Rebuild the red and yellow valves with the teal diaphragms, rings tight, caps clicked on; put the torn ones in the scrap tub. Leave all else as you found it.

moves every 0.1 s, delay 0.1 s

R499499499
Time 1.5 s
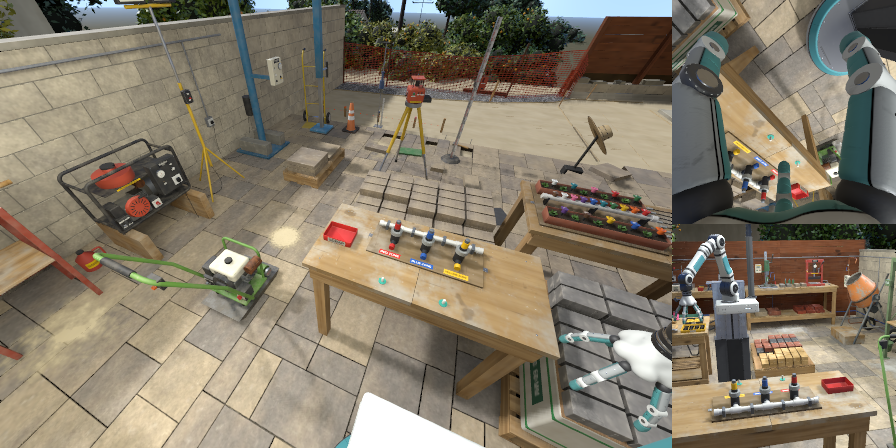C543 R657654292500600500408500539158t500410647i585472647m553573647r447573647l415472647e583535251

B502501500
B508504500
R500500500 B516509500
B525514500
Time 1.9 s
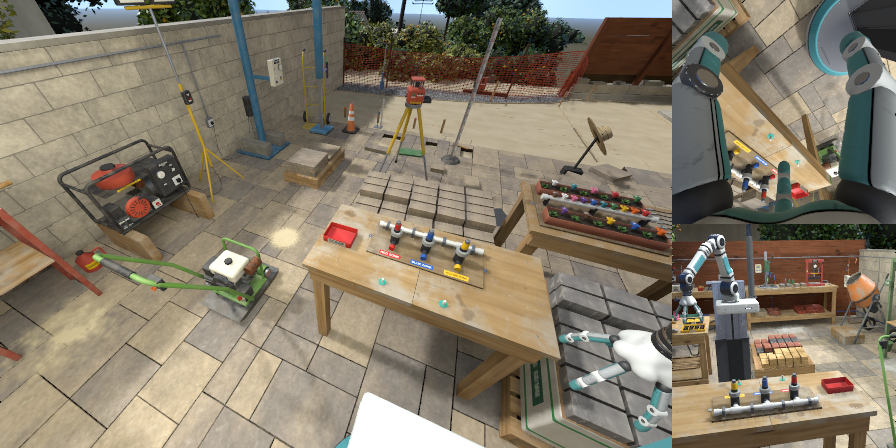C543 R657654292500600500408500539158t500410647i585472647m553573647r447573647l415472647e583535252

B532518499
B539521499
B543523499
B547526500
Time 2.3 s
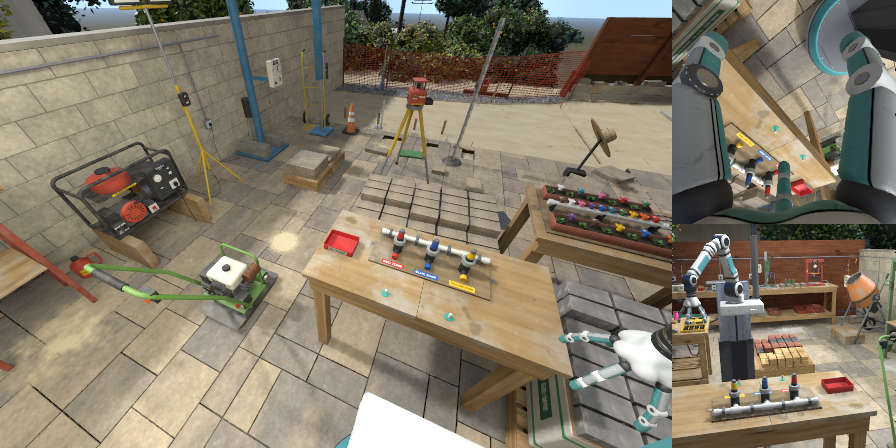C543 R657654292500600500408500539158t500410647i585472647m553573647r447573647l415472647e583535249

B550527500
B552528499
B552528499
B550528499
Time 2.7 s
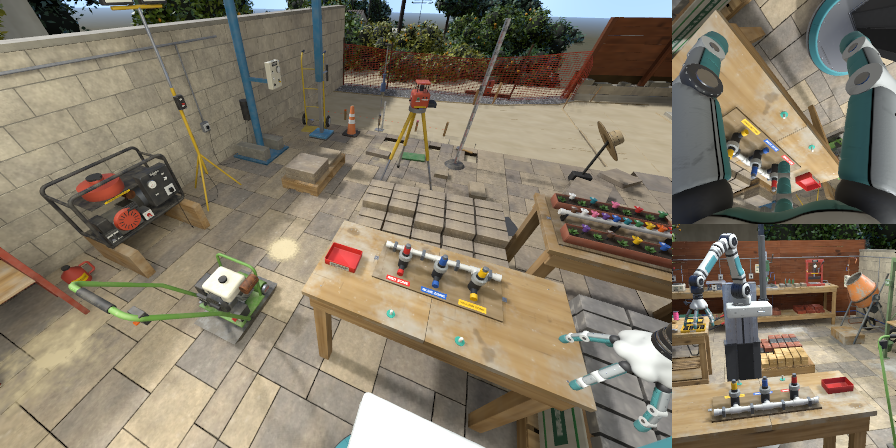C543 R657654292500600500408500539158t500410647i585472647m553573647r447573647l415472647e583535248

B548526499
B544524499
B540521500
B533517500
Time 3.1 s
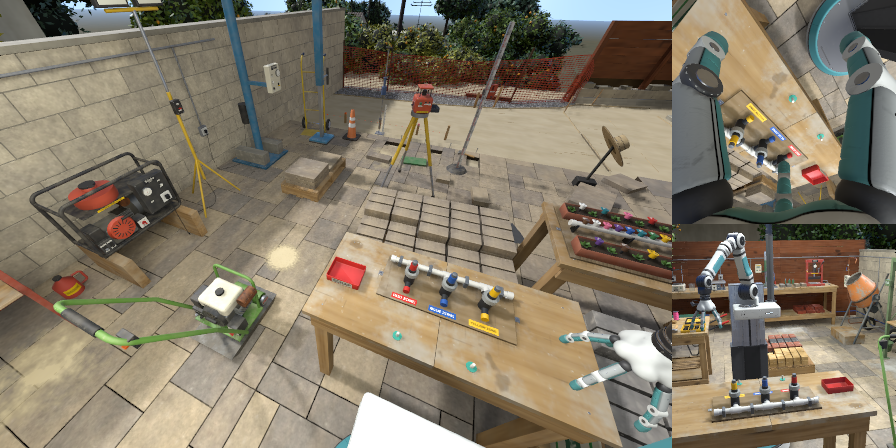C543 R658653292500600500408500539158t500410647i585472647m553573647r447573647l415472647e584535251

B527514500
B518510499
B509506499
hold
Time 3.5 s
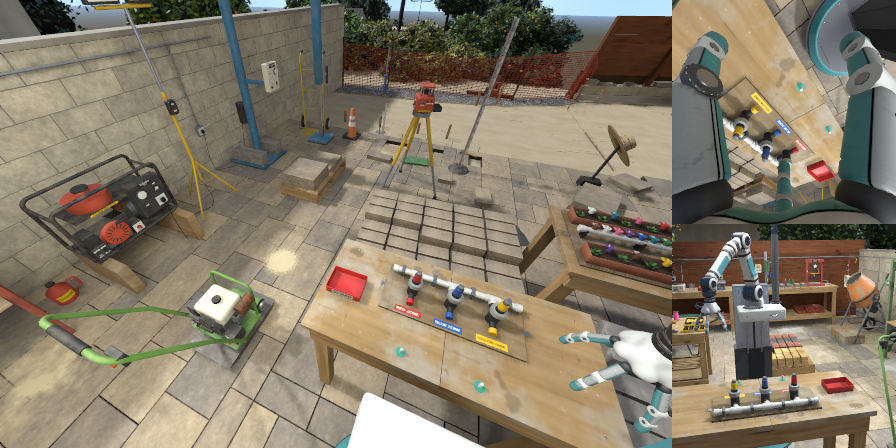C543 R657654291500600499408500539158t500410647i585472647m553573647r447573647l415472647e583534249

hold
hold
hold
hold
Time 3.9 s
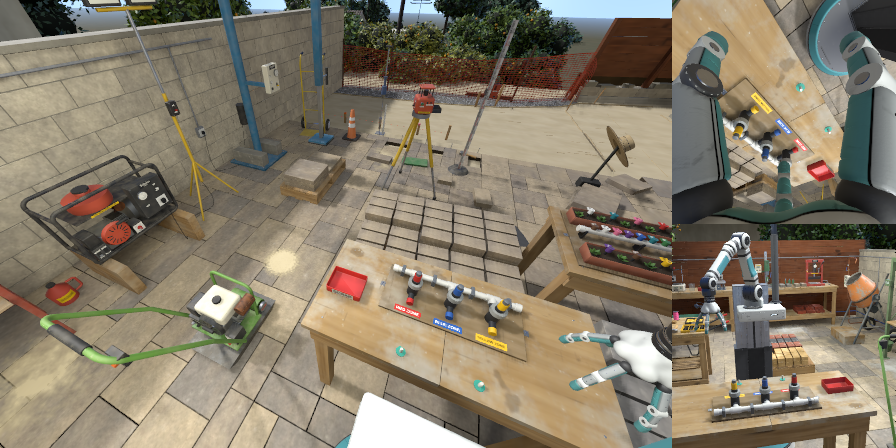C543 R657654292500600500408500539158t500410647i585472647m553573647r447573647l415472647e583535252

hold
hold
hold
R500500508500508500500t500501500i499501500m499499500r501499500l501500500
R501501518500517500500t500505500i495502500m497496500r503496500l505502500
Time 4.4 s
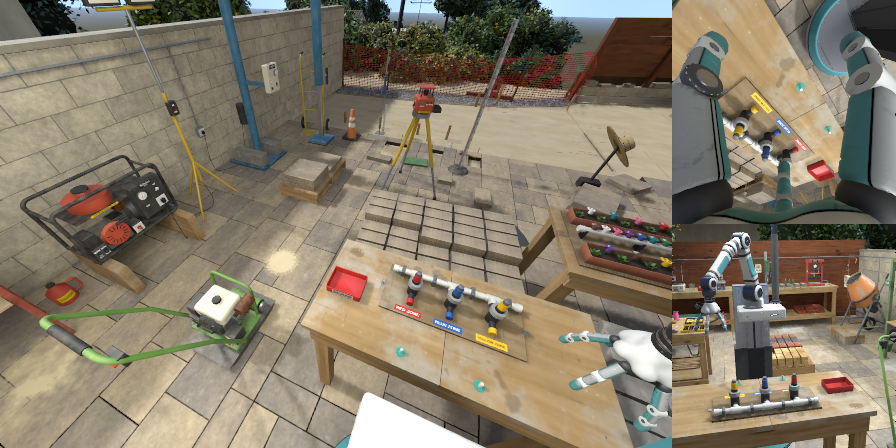C543 R657654292500600500408500539158t500410647i585472647m553573647r447573647l415472647e583535251

R502504531500520500500t500508500i492502500m495494500r505494500l508503500
R503507541500520500500t500510500i491503500m494492500r506492500l509503500
R504512547500520500500t500510500i491503500m494492500r506492500l509503500
R504516548501520500500t500508500i490503500m494491500r506492500l510503500
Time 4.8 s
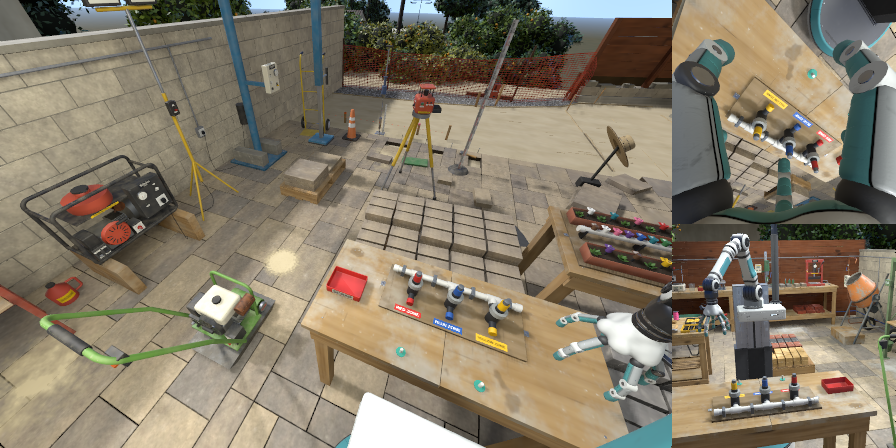C543 R658656304500600499422500562147t500418647i577475647m548566647r452566647l423475647e588537257

R503520547501519500500t500506500i490503500m494491500r506491500l510503500
R503522545501519500500t500505500i490503500m494491500r506491500l510503500
R503524544501520499500t500506500i490503500m494491500r506491500l510503500
R503525543501520499500t500507500i490503500m494491500r506491500l510503500
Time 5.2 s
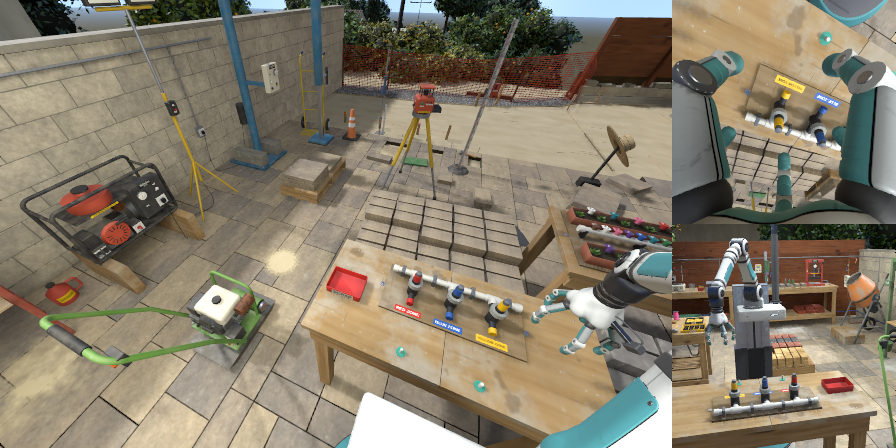C543 R660664325499600499443500582123t500428647i565479647m540555647r460555647l435479647e596545270

R503527542501520500500t500508500i489504500m493491500r507491500l510503500
R503529541501520500500t500508500i489504500m493491500r507491500l511504500
R503531540501520500500t500508500i489504500m493491500r507491500l511504500
R502532538501520500500t500508500i490503500m494492500r506492500l511504500
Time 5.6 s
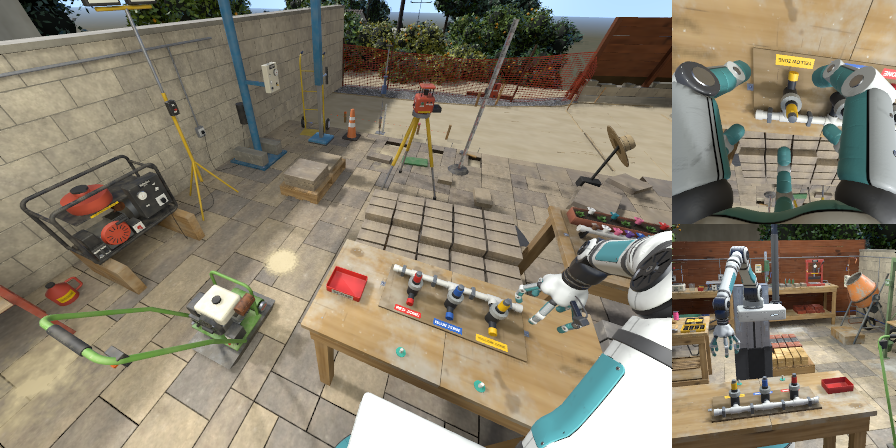C543 R662676343500600499470500596100t500437647i553483647m532545647r467545647l447482647e603557283

R502533534500520500500t500508500i495501500m497496500r503496500l505502500
R502531530500519499500t500509500i496501500m498497500r502497500l504501500
R501524522501519499500t500510500
R500515513501518499500t500511497i483506495m489485495r511485495l517506495
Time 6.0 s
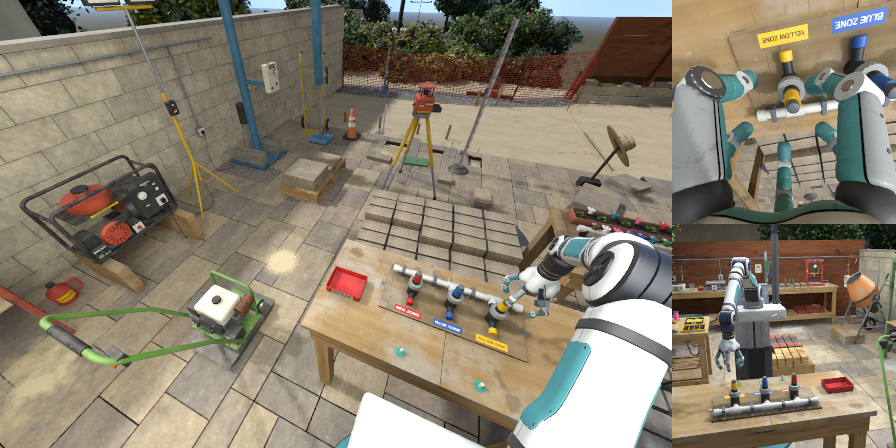C543 R663691359499600499500501600082t500448647i545485647m527538647r472538647l455486647e607572294

R500507505501512500500t500501500i499501500m499499500r501499500l501500500
Rt500501500
Rt500499501
Rr498503500
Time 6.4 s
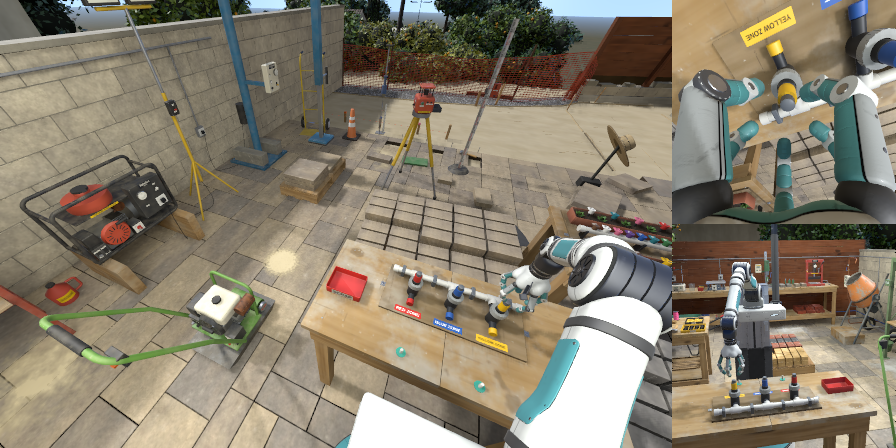C543 R663695363500600500518500598070t500454646i539488646m524533646r476534646l461487646e608576297

R500499499m501501500l499500500
hold
hold
R500498498
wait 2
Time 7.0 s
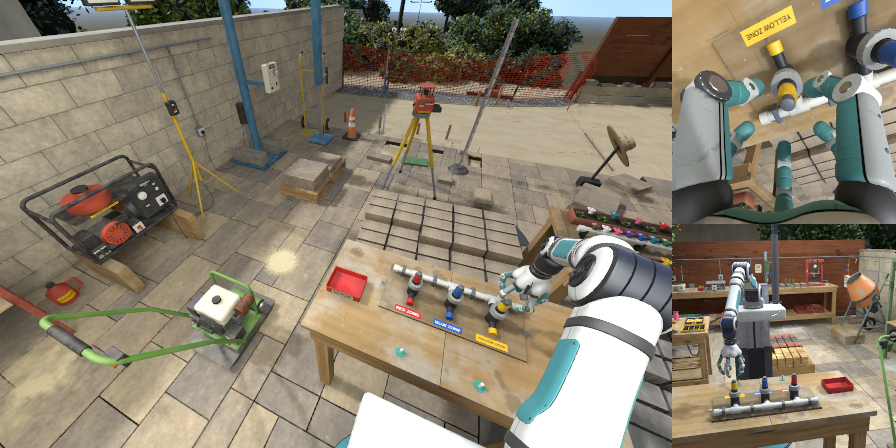C543 R663695363500600500517500598074t500455647i542487647m526536647r474536646l458486647e608576297

hold
R500507503500508500500
R500516507500517500500
R500531506500520500500
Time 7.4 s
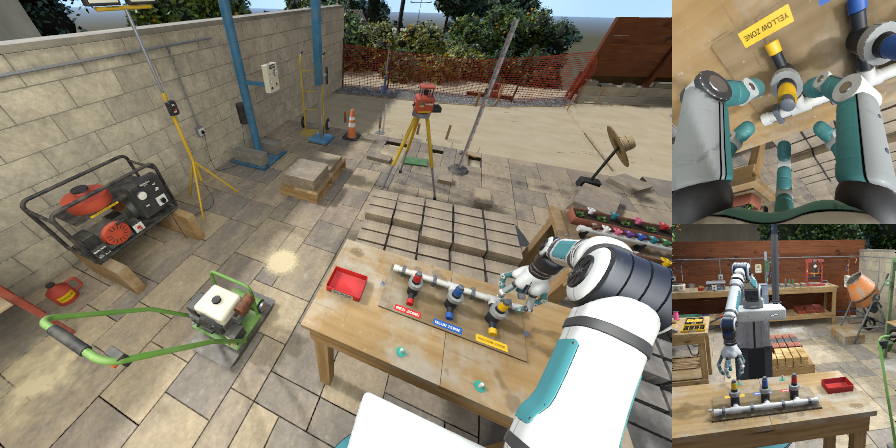C543 R663697364499600500525500597074t500455647i542487647m526536647r474536646l458486647e609577298

R500542502500520500500t500502500i497500500m499498500r501499500l502501500
R499547499500520500500t500505500i494501500m497495500r503496500l505502500
R499544499501520499500t500508500r505493500l505502500
R499535498501519499500t500505500i494502500m496495500r502496500l505502500
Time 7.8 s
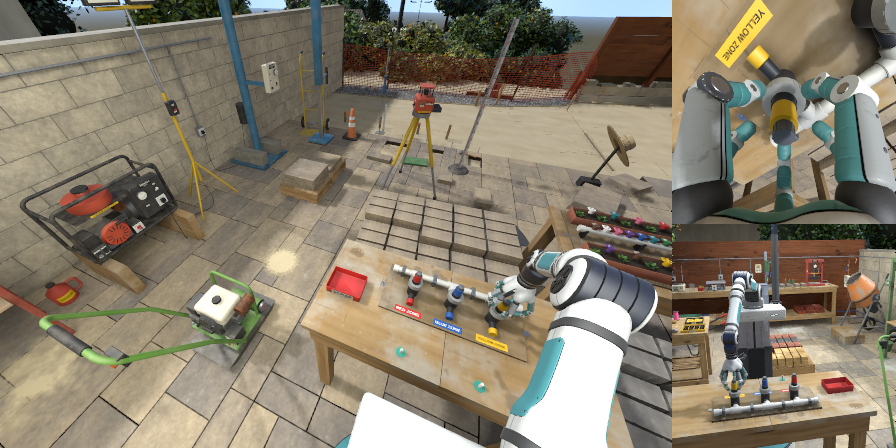C543 R663715365499600499553501585068t500458647i539487647m525533647r475534646l460487647e612589302

R500523499501518500500t500505500i495502500m496496500r503496500l506501500
R500511499500512500500t500504499i494502498m496495498r503495499l507502498
Rt500518493i476508489m485480489r515479490l524508489
Rt500524489i467511482m480473483r520473483l532510483
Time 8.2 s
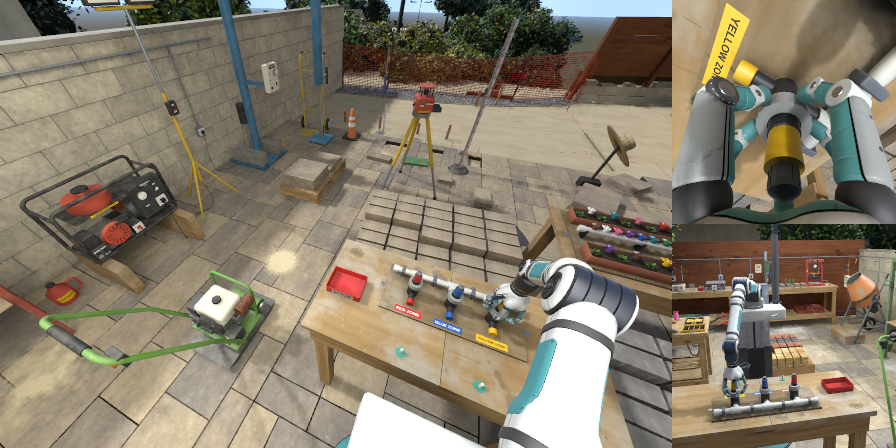C543 R663724365500600500570500571055t500464646i533489646m521528646r479528646l467489646e613597304

Rt500527487i464512478m478470479r522470479l535511479
Rt500538475i451516460m471459461r529460461l548515461
R500498499500498500500t500540472i449516455m469457456r530458457l549515457
R500497499500490500500t500539473i450516456m470458457r530459458l549515458
R500497499501480500500i450515457m470458458
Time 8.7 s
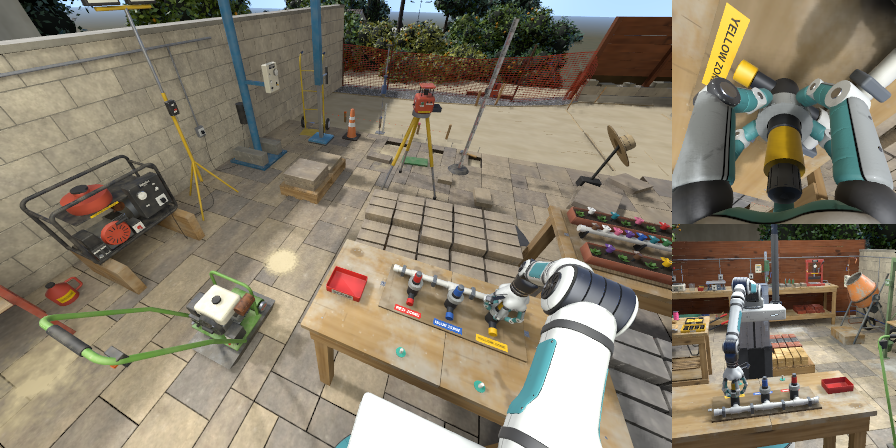C543 R663725365499600500569501572050t500467645i532491645m519527645r481526645l469490645e613597304

R500497499501466500500t500538474i450513457m472457458r532460458l548517458
R500497499500455500500m474456458l548519458
R500497499500450499500t500538474i449510457m475455457r534461457l548521457
R500497499500449500500
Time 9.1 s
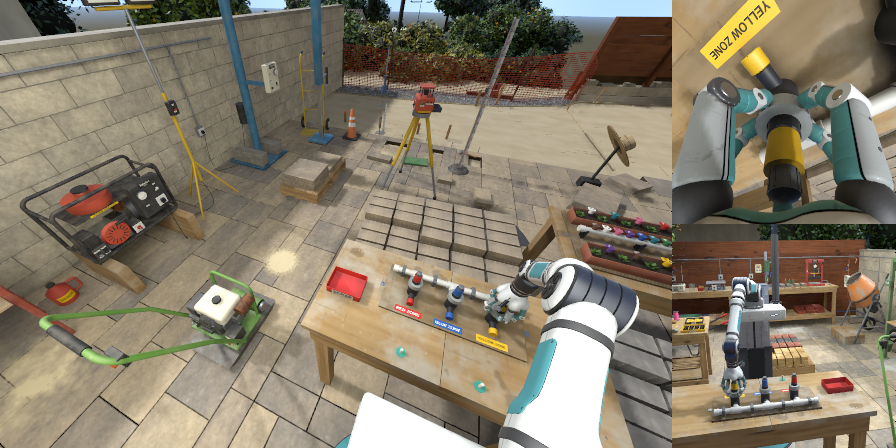C543 R663724365499600500530500595050t500468645i532493645m516529645r478525645l469488645e613597304

R500497499500449500500
R500497499500449500500i449512455l549517457
R500497499500449500500
R499497499500449500500
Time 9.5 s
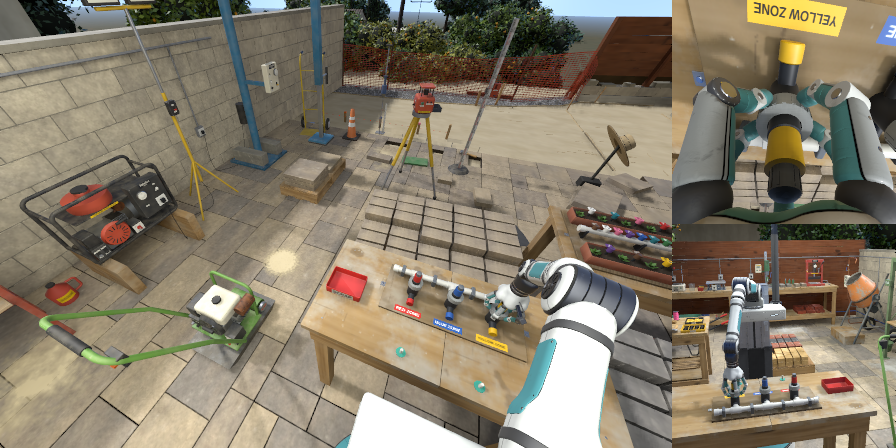C543 R663724365500600500457500590050t500468645i532491645m519527645r481526645l469490645e613597304

R499497499501449500500
R500497499500450500500
R500497499500450500500
R500497499500449500500
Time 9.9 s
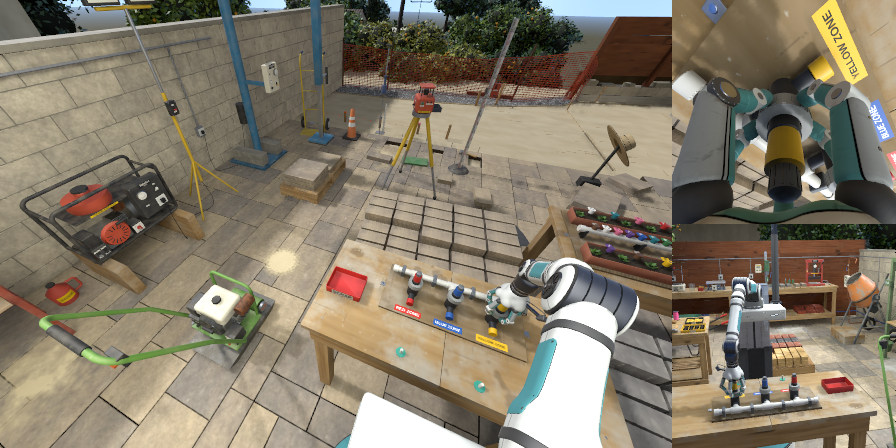C543 R663724365500600500407500536050t500468645i532491645m519527645r480526645l469490645e613597304

R500497499500449500500
R500497499500452500500t500531482i457511470m476463471r527466471l540515471
R500497499501461500500t500511495i482504493m491485493r511487493l516506493
R500497498501472500500t500499500i499500500m500499500r500500501l501500500
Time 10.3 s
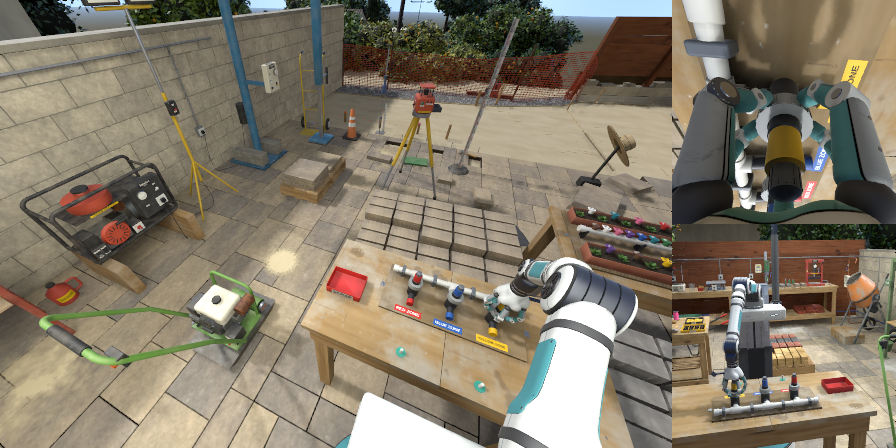C543 R663724365500600499407500464050t500467645i532491645m519528645r480526645l469490645e613597304

R500497498500485500500i499500500m500499500l499500500
Ri500500499m500500499r500500499
Rt500500499i500500499m500500499r501500499
Rt500498500i502499500m501501500r500502499l499500500
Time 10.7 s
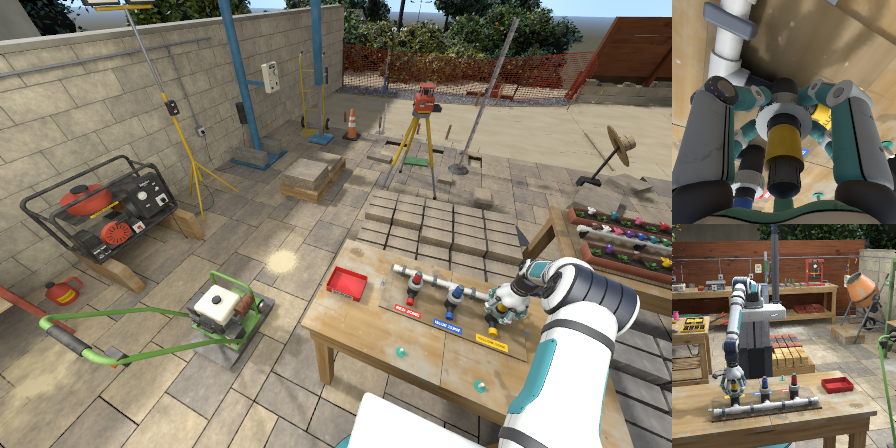C543 R663724365500600500420500441055t500465645i534491646m520530646r478528646l466489646e613596304

Rt500493500i507497500m505505500r497506500l493498500
R499499499t500491501i507496501m507506501r496507500l491497500
Rt500494501m505505500l493498500
R499500499500502500500l497499500
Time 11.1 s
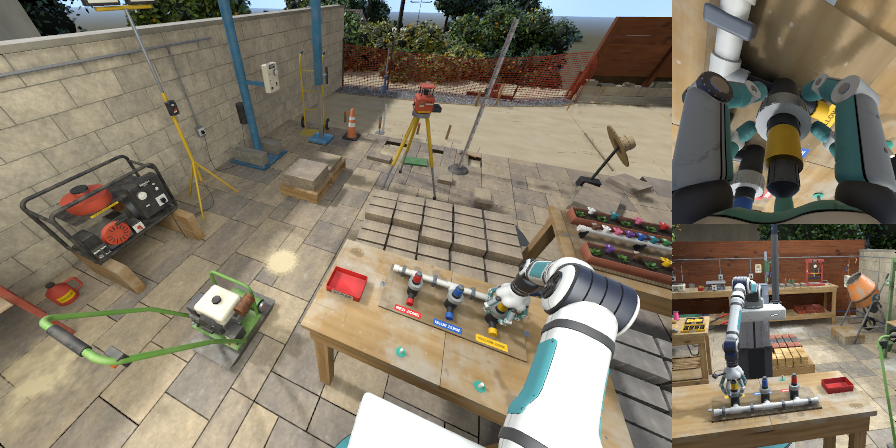C543 R663724365500600500419500441069t500457646i540488646m525534646r475534646l460487646e613596304

R500499499500510500500m500501500
R500499499500520500500r500500501
R500499499500535500500
R499499499500547500500
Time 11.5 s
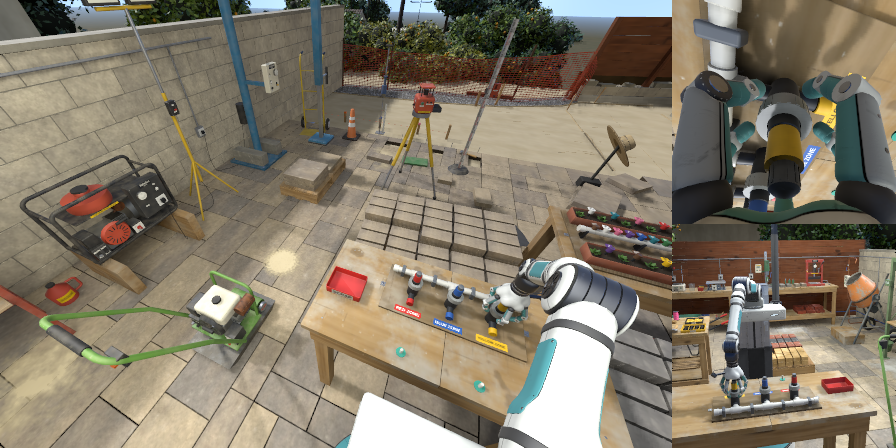C543 R663724365500600500409500460072t500456646i541487647m526536646r474536646l458486646e613596304

R499499499500552500500
R499499499500553500500
R500499499500554500500
R500499499500554500500
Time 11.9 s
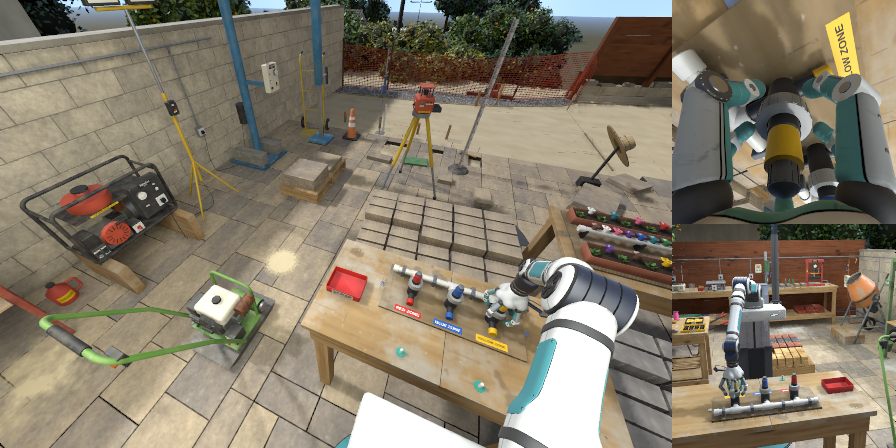C543 R663724365500600500406500535072t500456646i541487647m526536646r474536647l458486646e613596304

R500499499500553500500
R499499499500553500500
R499499499500554500500
R500499499500554500500
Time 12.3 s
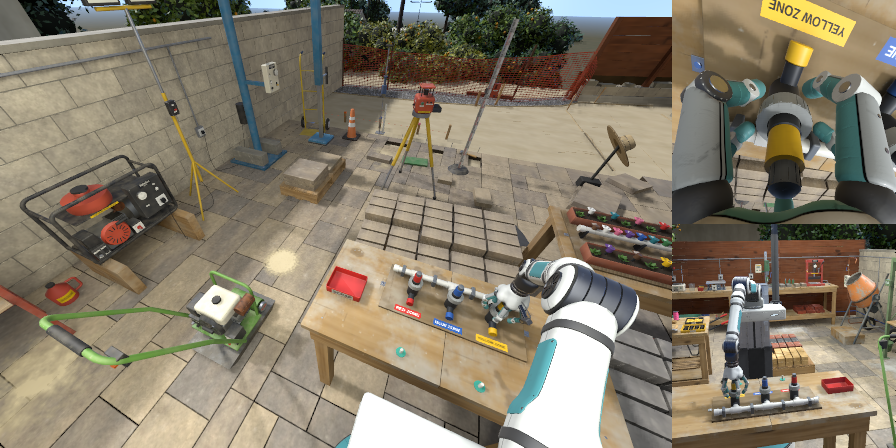C543 R663724365500600500460500591072t500456646i541487647m526536646r474536647l458486646e613596304

R500499499500553500500
R500499499500553500500
R500499499500554500500
R500499499500554500500
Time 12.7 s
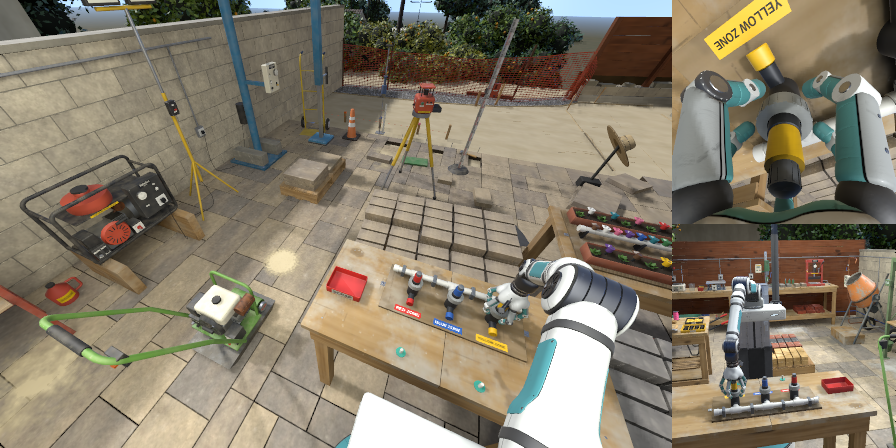C543 R663724365500600500537500593072t500456646i541487647m526536646r474536647l458486646e613596304

R499499499500553500500
R499499499500553500500
R499499499500554500500
R500499499500554500500
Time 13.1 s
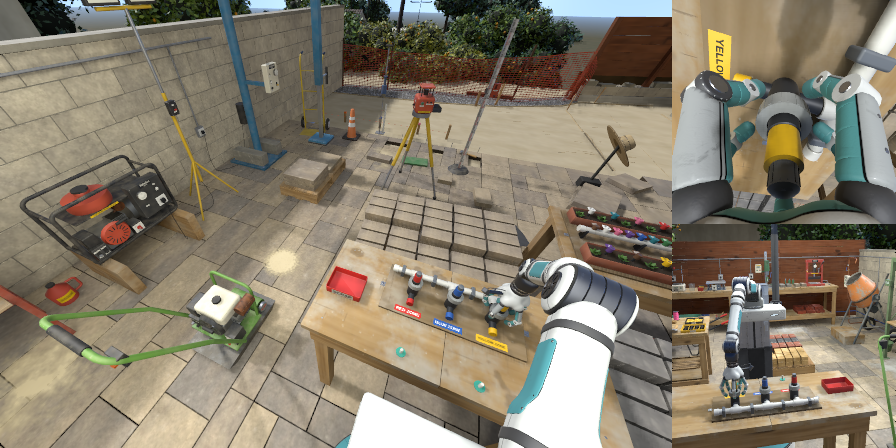C543 R663724365500600500592500538072t500456646i541487647m526536646r474536647l458486646e613596304

R500499499500553500500
R500499499500553500500
R500499499500554499500
R500499499500554499500
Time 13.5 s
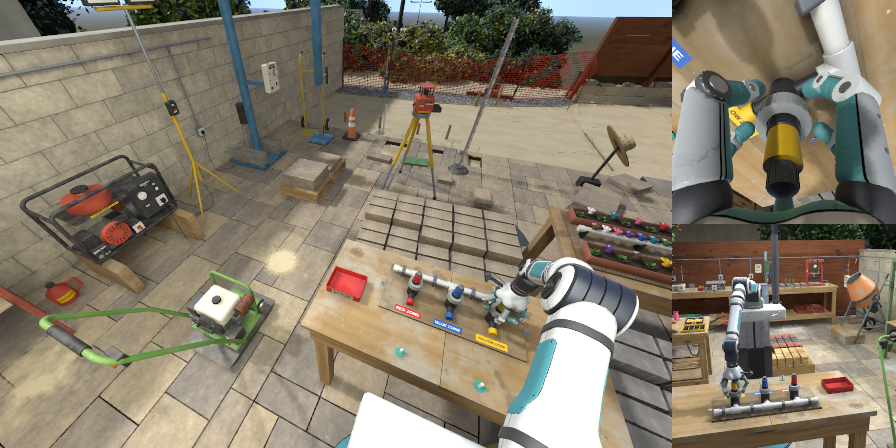C543 R663724365500600500592500460072t500456646i541487647m526536646r474536647l458486646e613597304

R499498499501553500500i499500500r501498500
R499498499501553500500t500504501i495502500m498497501r503496500l504501501
R500499499500553500500t500507501m496494501r503496500l507502501
R500499499500554500500t500510500i495502500m494492500r503496500l509503500
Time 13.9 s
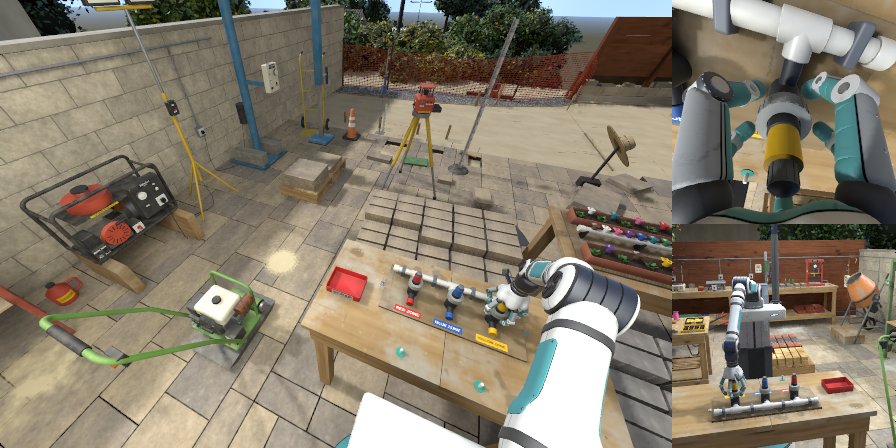C543 R663724365500600500536500407068t500458647i539487647m525535647r476533647l460487647e613596304

R499499499500553500500t500505500i495501500m497495500r503496500l505502500
R499499499500545500500t500504500i495501500m498496500r503496500l504502500
R499499499500532500500t500509497i488504496m493490496r508490496l512504496
R500499499500511500500t500520491i474509487m483477487r516478487l527508487
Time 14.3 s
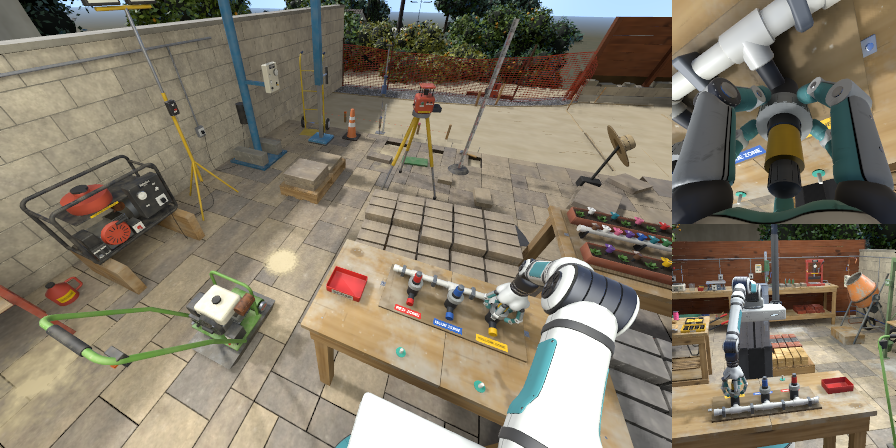C543 R663724365500600500467500406055t500465647i534489647m521529647r479529647l466489647e613596304

R500499499500490500500t500525487i469511482m479473481r519472482l533510481
R500498499500471500500t500519491i475508487m483478486r515478487l526508486
R500498498500456500500t500517493i479507490m486481489r514481489l524507489
R500497498500448500500t500516493i480506491r513481490l523507489
